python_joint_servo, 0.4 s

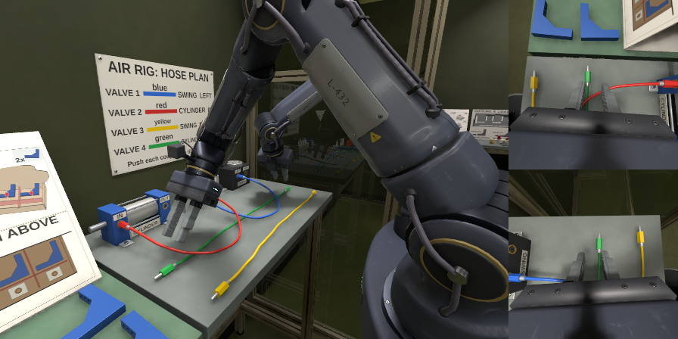R joints -13 41 -2 94 122 -70 130, 509 -253 67, 5 -56 -82, -100 -8 -1, 28. L joints -19 44 -5 91 127 -71 131, 511 225 67, 4 57 -82, 100 -6 1, 28. Torso joints 487. Base. Camera 140 531 320, 50 -83 -26, -85 -52 1
right.servo_j([-0.230, 0.719, -0.031, 1.632, 2.136, -1.226, 2.267])
right.gripper.move(0.028)
left.servo_j([-0.325, 0.764, -0.092, 1.588, 2.210, -1.242, 2.285])
left.gripper.move(0.028)
torso.move(0.487)
base.move(0.000, 0.000, 0.000)

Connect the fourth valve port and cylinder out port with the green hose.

right.servo_j([-0.216, 0.723, -0.044, 1.644, 2.154, -1.225, 2.308])
left.servo_j([-0.326, 0.781, -0.099, 1.587, 2.241, -1.260, 2.340])
